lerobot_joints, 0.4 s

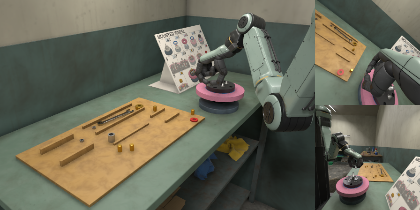R joints 30 19 108 27 -98 -35, 595 -171 131, 0 1 -100, 96 29 1, 0, tips 22 41 128, 25 67 131, 8 53 78, -13 50 69. Torso joints 693. Base. Camera -116 556 493, 75 -52 -41, -57 -82 0
{"j1.pos": 29.5, "j2.pos": 18.6, "j3.pos": 108.4, "j4.pos": 26.6, "j5.pos": -98.4, "j6.pos": -35.1, "grip.pos": 0, "thumb_x.pos": 22.3, "thumb_y.pos": 40.9, "thumb_z.pos": 128.4, "index_x.pos": 24.9, "index_y.pos": 67.1, "index_z.pos": 130.6, "middle_x.pos": 8.4, "middle_y.pos": 53.4, "middle_z.pos": 78.0, "ring_x.pos": -13.4, "ring_y.pos": 50.4, "ring_z.pos": 69.1, "t1.pos": 693.4, "forward.pos": 0.0, "left.pos": 0.0, "turn_left.pos": 0.0}

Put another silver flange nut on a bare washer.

{"j1.pos": 34.4, "j2.pos": 25.4, "j3.pos": 103.1, "j4.pos": 20.1, "j5.pos": -96.1, "j6.pos": -26.4, "grip.pos": 0, "thumb_x.pos": 22.9, "thumb_y.pos": 44.0, "thumb_z.pos": 127.3, "index_x.pos": 25.6, "index_y.pos": 63.2, "index_z.pos": 128.6, "middle_x.pos": 8.3, "middle_y.pos": 53.4, "middle_z.pos": 77.9, "ring_x.pos": -13.4, "ring_y.pos": 50.5, "ring_z.pos": 69.0, "t1.pos": 693.4, "forward.pos": 0.0, "left.pos": 0.0, "turn_left.pos": 0.0}
